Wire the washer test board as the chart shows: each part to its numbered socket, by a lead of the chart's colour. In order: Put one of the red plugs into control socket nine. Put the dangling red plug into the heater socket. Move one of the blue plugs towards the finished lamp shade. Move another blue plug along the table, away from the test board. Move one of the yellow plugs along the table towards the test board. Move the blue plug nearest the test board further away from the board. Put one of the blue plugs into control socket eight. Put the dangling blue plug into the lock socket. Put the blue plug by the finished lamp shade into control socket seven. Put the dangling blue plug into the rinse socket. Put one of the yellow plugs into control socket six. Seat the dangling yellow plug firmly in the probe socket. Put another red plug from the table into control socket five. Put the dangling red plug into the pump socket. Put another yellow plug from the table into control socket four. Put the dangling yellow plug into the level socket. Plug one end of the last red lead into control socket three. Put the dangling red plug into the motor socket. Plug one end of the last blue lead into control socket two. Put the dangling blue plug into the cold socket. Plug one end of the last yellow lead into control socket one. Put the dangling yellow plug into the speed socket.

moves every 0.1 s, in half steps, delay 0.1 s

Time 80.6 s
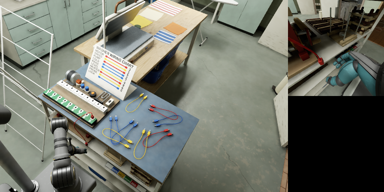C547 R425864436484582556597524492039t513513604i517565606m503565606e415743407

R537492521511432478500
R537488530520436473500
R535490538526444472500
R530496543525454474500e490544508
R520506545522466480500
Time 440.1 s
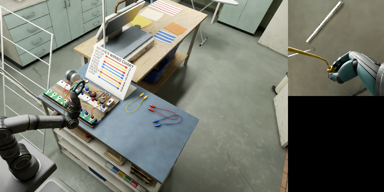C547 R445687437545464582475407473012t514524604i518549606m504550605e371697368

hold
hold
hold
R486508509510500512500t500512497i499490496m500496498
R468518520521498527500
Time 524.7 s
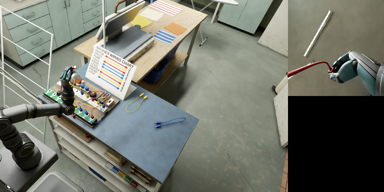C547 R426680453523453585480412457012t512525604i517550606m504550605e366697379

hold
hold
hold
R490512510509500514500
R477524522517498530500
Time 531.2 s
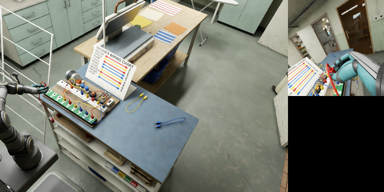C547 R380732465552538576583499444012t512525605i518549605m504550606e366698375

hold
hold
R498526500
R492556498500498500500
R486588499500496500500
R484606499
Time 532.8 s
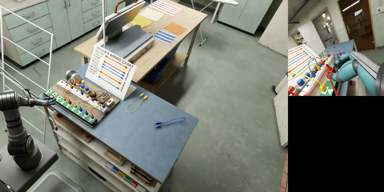C547 R379775480550538578584499446012t512525604i519549606m504550605e361703411

R504526584
R502524582
R496522573
R492518562
R487516546
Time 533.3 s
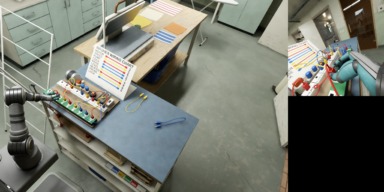C547 R380781496550538578584499446012t512525604i519549606m504550605e361711425

R485512534
R490508520t502514496i498490497m500495498
R494502511
R499500504
hold
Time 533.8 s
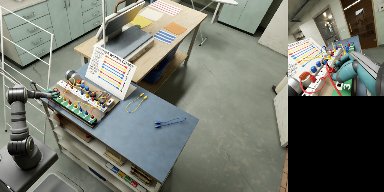C547 R377784503550538578584499446012t512525604i518549606m504550605e359716430

hold
hold
hold
R502498498
hold
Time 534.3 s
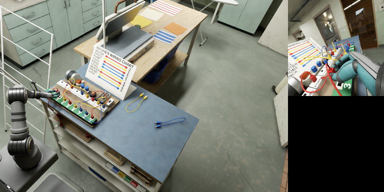C547 R377784503550538578585499447012t512525605i517549606m504550605e359716430

hold
hold
hold
hold
hold
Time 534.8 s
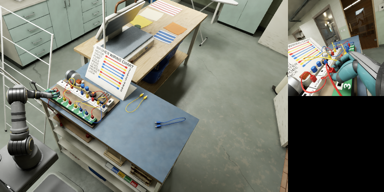C547 R377784503550538578585499447012t512525605i517549606m504550605e359716430

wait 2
R502508498502502500500
R502520498504506499500
R505528497
R505532497504506499500
R504528499
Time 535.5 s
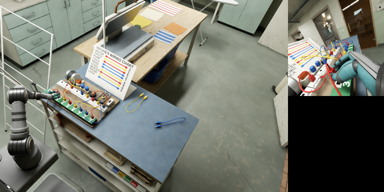C547 R377787503552536577583499445012t512525604i517549606m504550605e359718431

R504524499502504500500
R502518500
R502514498
R502510498
R502506498
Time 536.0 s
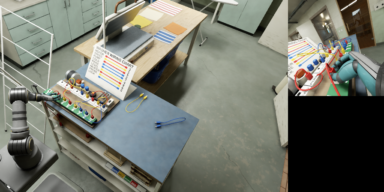C547 R377791503554535577582500443012t512525604i517549606m504550605e358721434

hold
R502502500
hold
hold
hold
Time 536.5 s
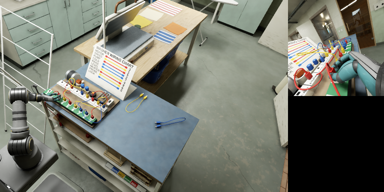C547 R377792503554535577582500443012t512525605i517549606m504550605e358722434

hold
hold
Rt501516495m500495498
R502502498t502521493i500486494m500493497
R502506500t503531487i499479490m500490496
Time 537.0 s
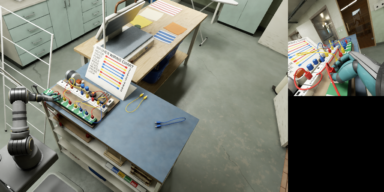C547 R377792503554535577582500443012t512525604i517549606m504550605e358722434

R500512500t504534484i498477488m500489495
R500518502t503530488i498481491m500491496
R499522504t504532485i498479489m501489495
R499522504t504535482i498476487m501488494
R497524506t504536481i499475487m501487494
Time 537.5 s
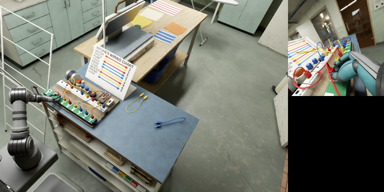C547 R377793503554535577582500443011t513526605i518549606m504550605e357723435

R497522506i498474486
R496516507m500487493
R499514504t504535481i498474486
R502512502
R502508500
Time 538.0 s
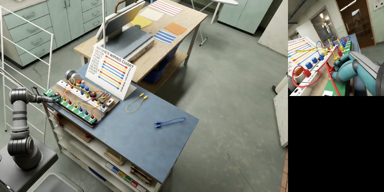C547 R377795503554534577582500442010t515527604i519550606m502550605e357725437

R502504500
R504498499
R504494499
R504494499
hold
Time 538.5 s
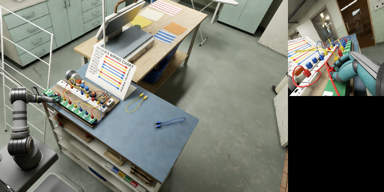C547 R377795503554535577582500443011t513526604i518549606m502550605e357724436

Rt504533483i498476488m502488494
Rt504528488i498480491m502490496
Rt504531485i498478489m502489495
Rt505535482i497476487m502487494
Rt505536481i496475487
Rt502520493i498487495m501493497
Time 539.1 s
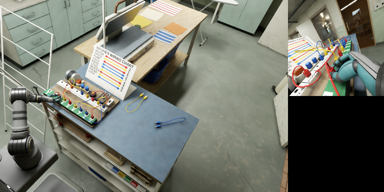C547 R377795503553536577582500443011t513526604i519549606m503550605e357723436

Rt500499500i501500500m499500500
Ri501501500m499501500
Rt500499500i501502500m499502500
Rt501499500i501502500m500502500
Rt501499500i501503500m500503500
Rt501494499i500509499m500508499
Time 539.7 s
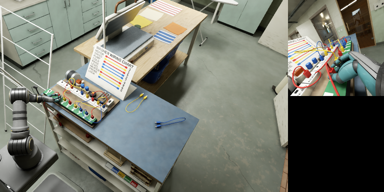C547 R377794503554535577582500443017t513522605i520552606m502552606e357723436

Rt500493499i499509499m500508499
Rt500496500i498507500m501506500
Ri498503500
Rt500501500
hold
R499494494
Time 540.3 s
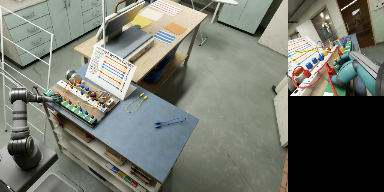C547 R377794503554535577582500443031t513517604i518561605m503561605e357723436

R494488487
R486476477
R481462470
R475450460
R470440453
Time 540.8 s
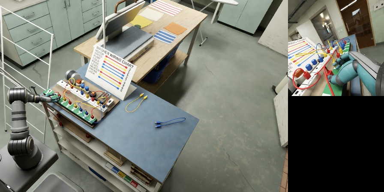C547 R375790499553535577582500443030t513518604i518561605m503561605e357720433

R463442442
R451454425
R445482418498502502500
R444518420493504505500
R453560436488508510500
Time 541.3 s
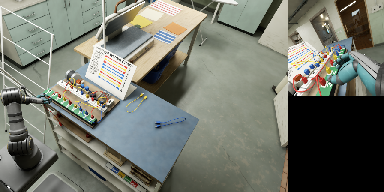C547 R366782486553536577582500443031t513518604i518561605m503561605e356712424

R464600456485510515500
R473632472482512517500
R479650484480510517500
R482658486481508513500
R485662485484502511500
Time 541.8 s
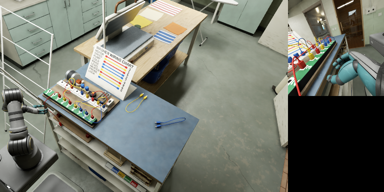C547 R358804478554549569578501438031t513518604i518561605m503561605e351720431

R483662480486498509500
R482662478488492508500
R482658476491488506500
R483650472491484506500
R485632473493484507500
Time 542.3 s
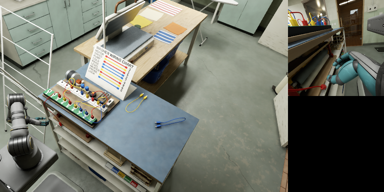C547 R354837474550557565580499440031t513518604i518561605m503561605e344742442

R487606475493486507500
R491578482495488505500
R494550487
R497530493497494504500
R499514496
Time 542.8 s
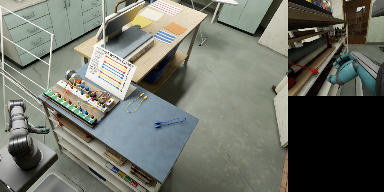C547 R352856470543561567584499447031t513518604i518561605m503561605e339758443

R500506498
hold
hold
hold
R513498509492486498500t499499500i500501500m500501500
R524500521483472495500
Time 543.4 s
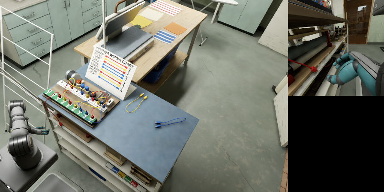C547 R351858470541562567585500448031t513518604i518561605m503561605e339759443

R539500532471454492500t500499500m500501500
R547500540465444489500
R550500545462438488500
R554500547460434488500
R554500549458434488500
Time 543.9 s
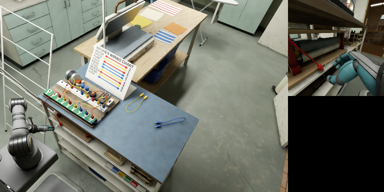C547 R359858477523574564597486480032t513517604i518562605m503562605e342755444

R555500550458434488500
R552504547462438488500e528470503
R546510544465444491500e522478502
R535520539473458493500e517500505
R524528535483472495500
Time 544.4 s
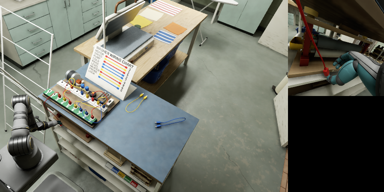C547 R368860486505588547594480527033t513517604i518562605m503562605e348748445

R513534527490484498500
R508536522
R503532515
R502524511
R501514506
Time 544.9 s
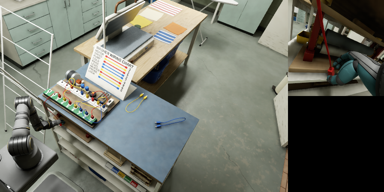C547 R370867491502591542590480538033t513517604i518562605m503562605e350753447

hold
R502502502
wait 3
Rt500502500i500497500m500497500
Rt500505500i500495500m500495500
Ri500495500m500495500
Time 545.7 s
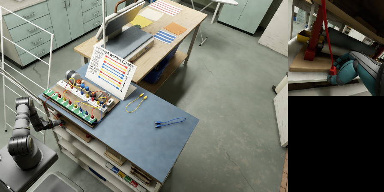C547 R370868492502591542591480538030t513518604i518560605m503561605e350755447

Rt500504500i500495500m500495500
Rt500503500i500495500m500494500
Rt500503500i500495500m500494500
Rt500504500i500495500m500494500
Ri500495500m500494500
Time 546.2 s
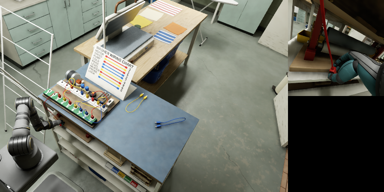C547 R370868492502591542591480538016t513523604i518553605m504552606e350755447

Rt500499500i500494500m500499500
Rt500506498i500496498m500498498
Rt501514496i499494497m500496498
Rt502520494i499491496m500495498
Rt502518494
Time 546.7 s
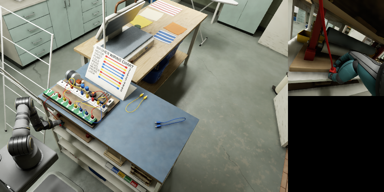C547 R370868492502591542591481538013t513525604i517550605m503550605e350755447

Ri500489496m500493497
Rt501516495
hold
hold
R494486487
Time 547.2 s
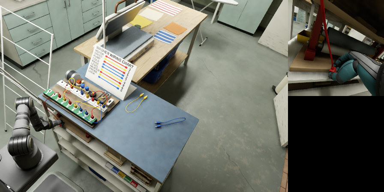C547 R370868492502591542591481538012t513526604i518550605m503550605e350755447

R489470475
R479454463502502500500
R474442456504506503500
R474430456511516508500
R476416459518530514500
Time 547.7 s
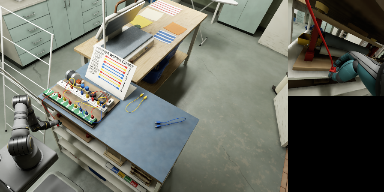C547 R367861486502590543591481536012t513526604i518550605m503550605e349749446

R479402461525544519500
R485388464532554523500
R490372466537558521500
R496358467539560518500
R506346469536558513500
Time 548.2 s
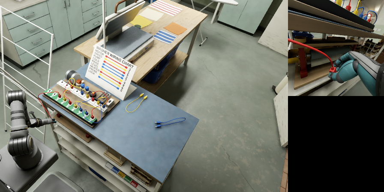C547 R363839479507581559599490503012t513525604i518550605m503550605e349732439

R514340470533554509500
R526336472526550503500
R532334474520546500500
R540334475515544499500
R543336476511540498500
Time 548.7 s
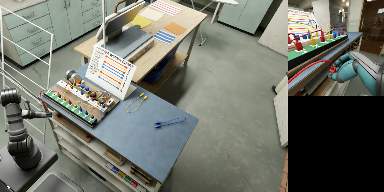C547 R367807474526568568594497467012t513525604i518550605m503550605e355711423

R548336475507538497500
R550338473502534498500
R550342471500532500500
R549352469500528502500
R542376472500522502500
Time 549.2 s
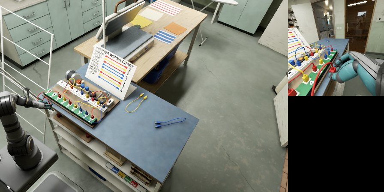C547 R376774468542566562583498445012t513525604i518550605m503550605e362699399

R533404476499516504500
R523436484500512502500
R514458491
R509478496500504500500
R506488499
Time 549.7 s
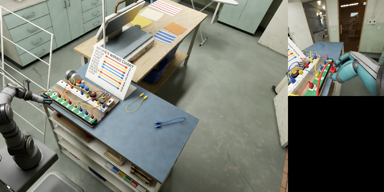C547 R382758464547567558578500437012t513525604i518550605m503550605e365697386

hold
hold
hold
hold
hold
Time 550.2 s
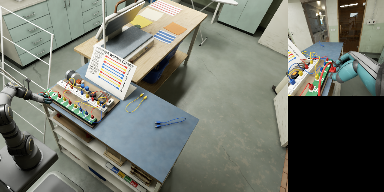C547 R382757464547567557577500437012t513525604i518550605m503550605e365697385

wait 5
R502500500
hold
hold
B505505499
B515515496
